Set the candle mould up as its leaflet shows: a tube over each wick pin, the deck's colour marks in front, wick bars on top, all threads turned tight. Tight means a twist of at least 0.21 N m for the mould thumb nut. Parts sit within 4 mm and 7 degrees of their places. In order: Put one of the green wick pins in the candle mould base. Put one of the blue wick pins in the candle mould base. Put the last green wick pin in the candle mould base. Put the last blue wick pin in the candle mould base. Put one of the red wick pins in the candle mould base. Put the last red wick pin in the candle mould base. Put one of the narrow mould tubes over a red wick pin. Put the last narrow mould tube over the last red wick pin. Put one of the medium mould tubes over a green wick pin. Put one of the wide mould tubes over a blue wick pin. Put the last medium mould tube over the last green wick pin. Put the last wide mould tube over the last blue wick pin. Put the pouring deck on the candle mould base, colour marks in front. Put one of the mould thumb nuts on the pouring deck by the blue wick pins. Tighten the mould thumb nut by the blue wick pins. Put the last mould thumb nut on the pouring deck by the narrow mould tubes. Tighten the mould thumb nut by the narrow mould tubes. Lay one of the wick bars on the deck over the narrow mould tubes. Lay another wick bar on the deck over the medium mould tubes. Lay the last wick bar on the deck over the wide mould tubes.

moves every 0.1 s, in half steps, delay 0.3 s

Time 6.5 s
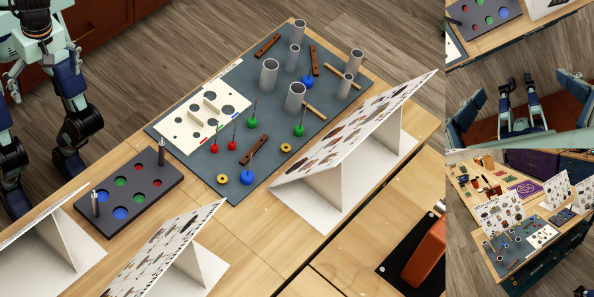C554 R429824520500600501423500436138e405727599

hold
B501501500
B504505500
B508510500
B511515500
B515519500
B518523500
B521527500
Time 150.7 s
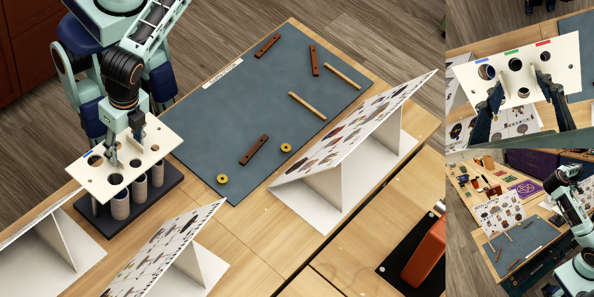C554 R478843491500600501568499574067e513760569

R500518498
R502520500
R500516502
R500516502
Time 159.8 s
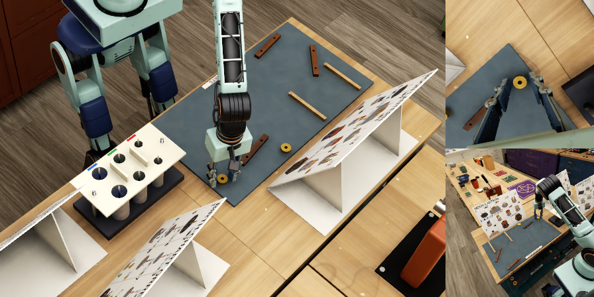C554 R535879501500600501409500460032e519763573

R500486500
R500466500500500500494
R500452500
R498452500
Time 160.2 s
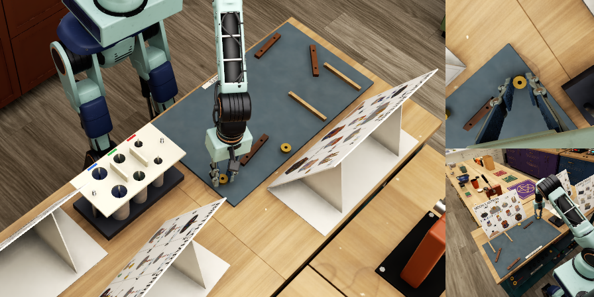C554 R535878501500600501409500460027e519762573

R500466500
hold
R500498500
hold
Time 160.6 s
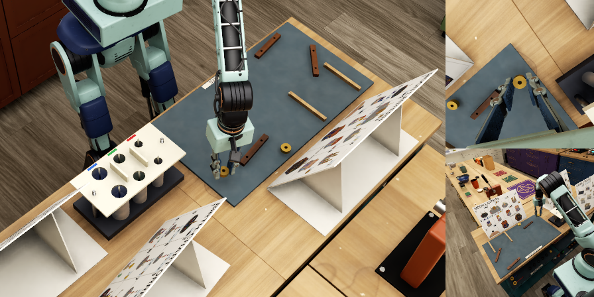C554 R535868501500600501409500460027e517758576

hold
R494494498500494500500
R486484494500486500500
R474470489500478500500
R464460485500472500500
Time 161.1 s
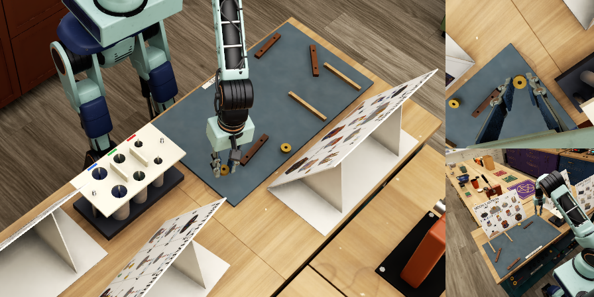C554 R535868501500600501409500459027e517757576

R458456485500466500500e472478497
R454454485500464500500e472478497
R454454483500462500500
R454456483500462500500
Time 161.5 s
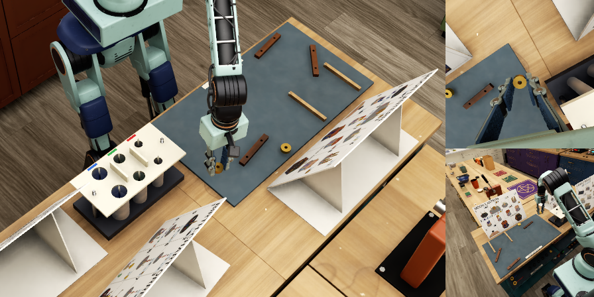C554 R529861499500600500418500443027e511753575

R454460483500464502500
R455464481500464502500
R454470483500462500500
R456476483500464500500
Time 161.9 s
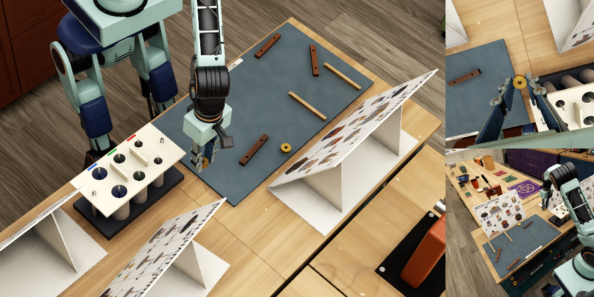C554 R519851495500600500437500422027e504748574

R456478483500464500500
R454480483500462502500
R454482483500462500500
R456484483500464500500
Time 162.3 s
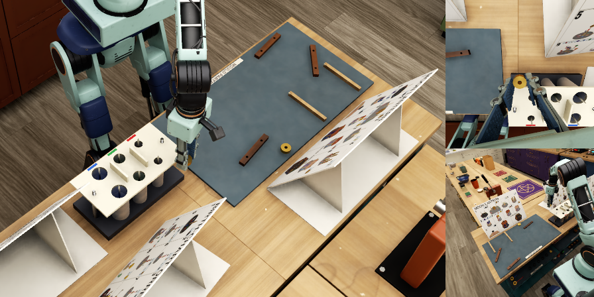C554 R509845491500600500461500408027e497745572

R454488483500464500500
R456490485500464500500
R454492483500464500500
R456492483500462502500
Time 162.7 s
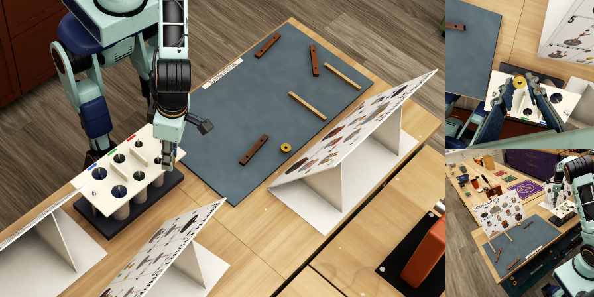C554 R499841487499600500490500401027e490744569

R454496483498462502500
R454498483498464500500
R454498483500464500500e480506485
R454500483500462500500e480508483
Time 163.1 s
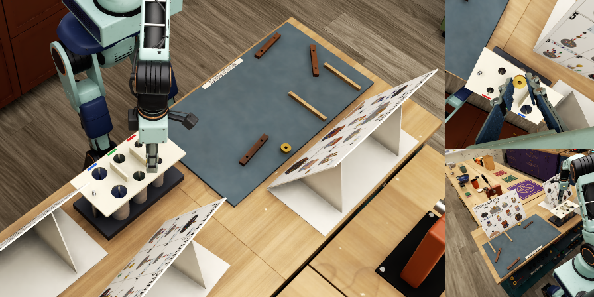C554 R490840484499600500518501402027e485744567

R456506483500464500500e476506485
R454506483500464500500e474506483
R454508483498464500500e474508483
R454512485498462500500e474508485
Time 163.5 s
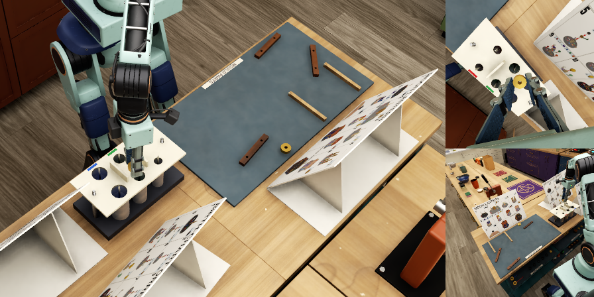C554 R480840480499600500545500411027e480746563

R454514485500464502500
R458516485500466500500
R468514487498474500500
R476508491498480500500
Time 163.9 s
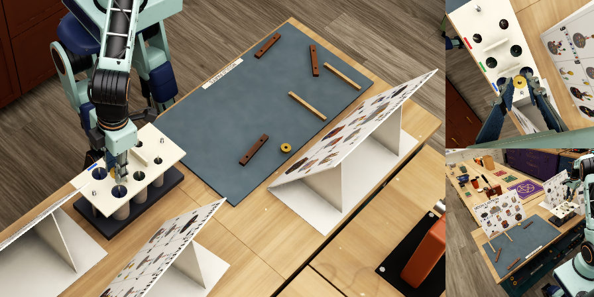C554 R470842476499600500568500427027e474748559

R488504496500488500500
R494502498
hold
hold
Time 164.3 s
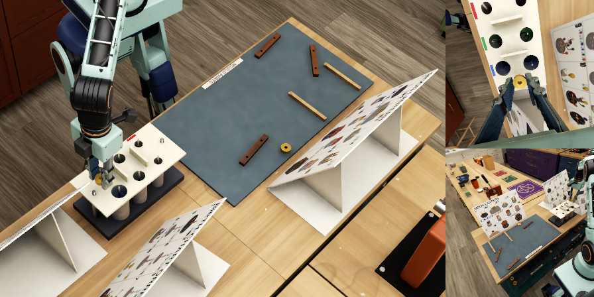C554 R464845474500600499580500441027e471749557

R490504488
R483508477502500500500
R485514482
R492518492
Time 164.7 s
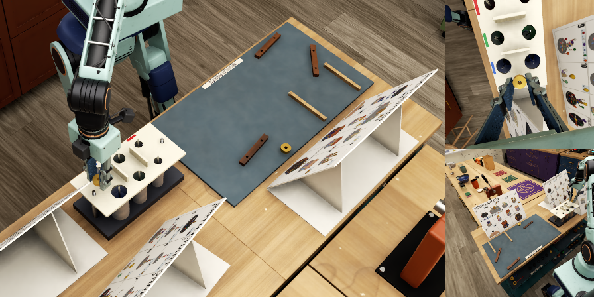C554 R463845473500600499581500441027e470750556

R500516498
R502516500
R500516502
R500514502
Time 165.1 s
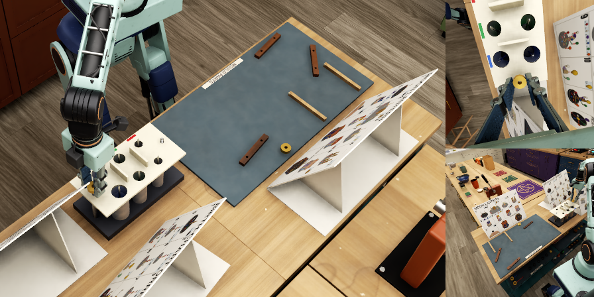C554 R460848470500600501581500441027e469754553

hold
R500502500
hold
hold
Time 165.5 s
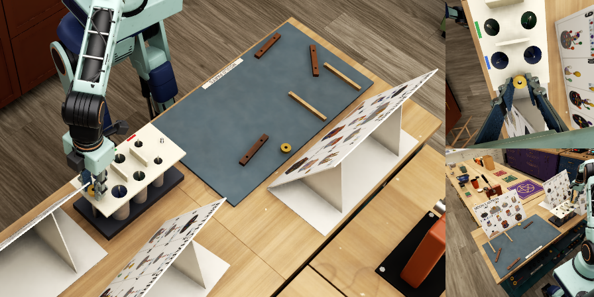C554 R460851470500600500581500441027e469754553

R500504500500500500510
R500504500500500500509
hold
hold
R500498500500484500500
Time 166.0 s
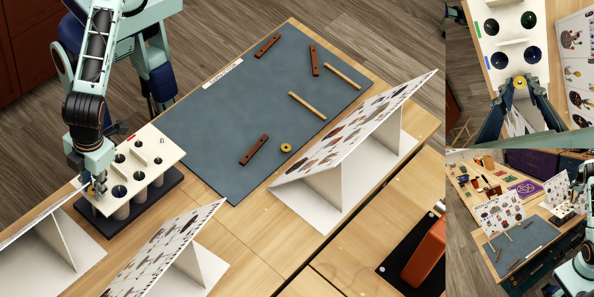C554 R460851470500600500581500441035e469754553

R500498500500456500500
R500498500500442500500
R500498500500450500500
R500500500500456500500e466498499
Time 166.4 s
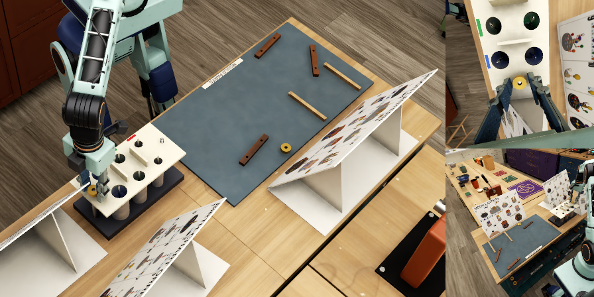C554 R460851470500600500589501455036e468754553

R498500500500464500500e444498500
R498498500500480500500
R500498500
hold
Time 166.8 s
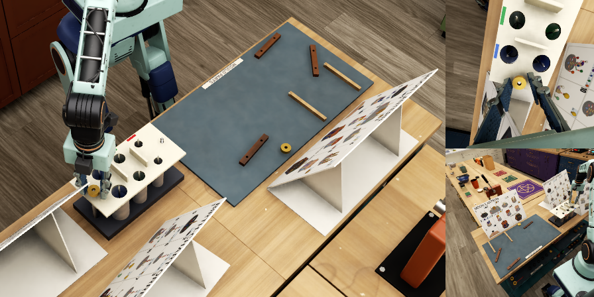C554 R460851470499600501599501487036e461754553

hold
R498500500500500500484
hold
hold
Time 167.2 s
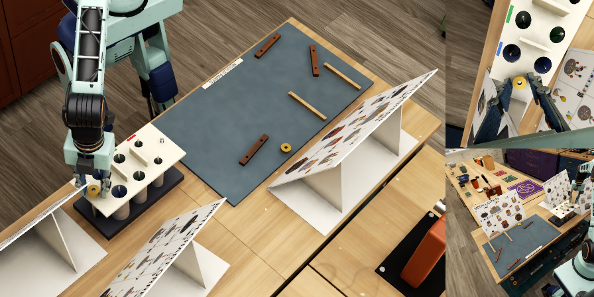C554 R460851470499600501599501490036e460754553

hold
hold
hold
R500500500500510500500
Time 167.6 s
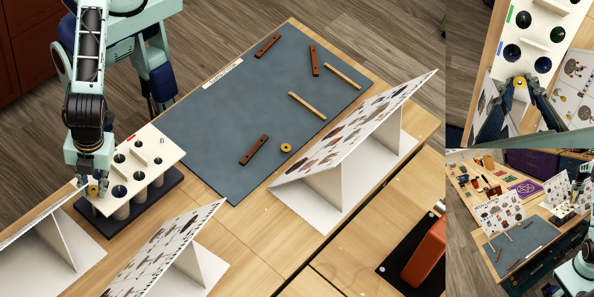C554 R460851470499600501599501490026e460754553

R500500500500536500500
R500500500500558500500
R500500500500566500500
R500500500500560500500
R500500500500532500500
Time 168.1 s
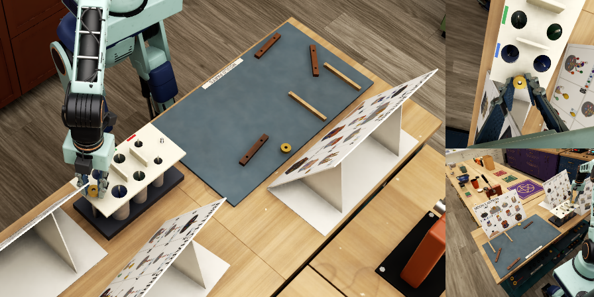C554 R460851470499600501596501472025e461754553

R500500500500510500500
hold
hold
R500500500500500500511
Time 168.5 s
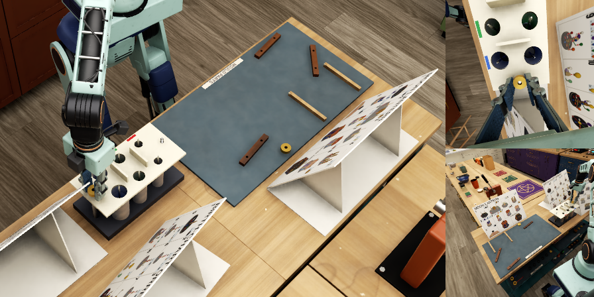C554 R460851470500600501581501441025e463754553

hold
hold
hold
R498500500500490500500
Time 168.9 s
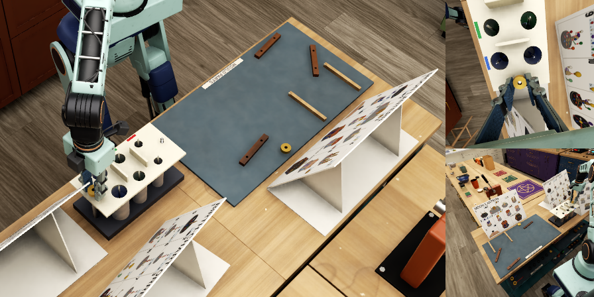C554 R460851470499600501581501441034e463754553

R500500500500464500500
R500500500500442500500
R500500500500432500500
R500500500500440500500e474500501
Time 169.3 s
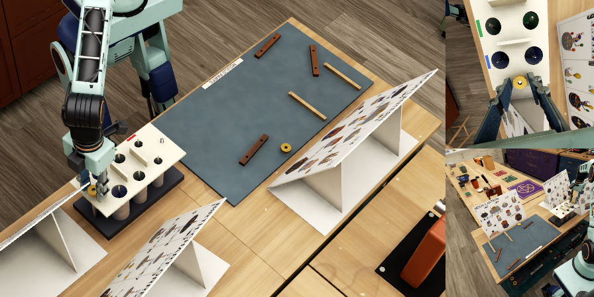C554 R460851470499600501587501451036e462754553

R500500500500466500500
R500500500500488500500
hold
hold
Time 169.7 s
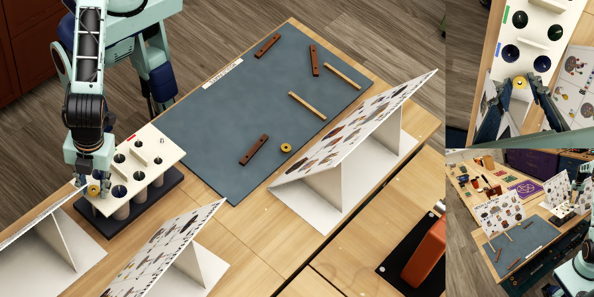C554 R460851470499600501599501489036e458754553

R498500500500502500484
hold
R500500500
hold
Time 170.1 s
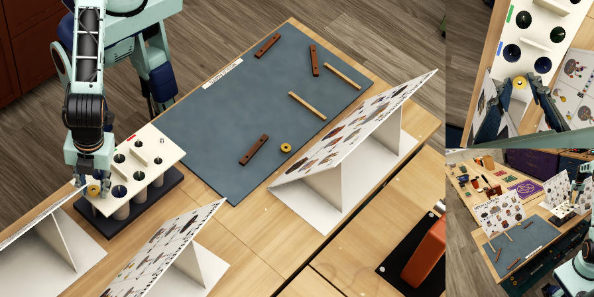C554 R460851470499600501599501490035e458754553

R500500500500508500500
R500500500500534500500
R500500500500558500500
R500500500500568500500
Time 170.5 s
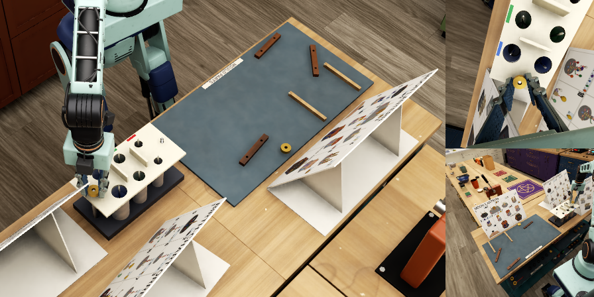C554 R460851470499600501599501487027e458754553

R500500500500560500500
R500500500500534500500
hold
R500500500500502500500
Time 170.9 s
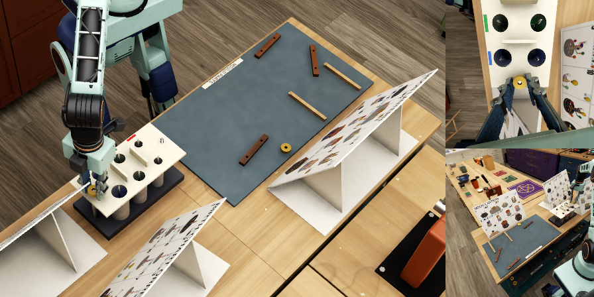C554 R460851470499600501584501445027e460754553

hold
hold
R500500500500500500510
hold
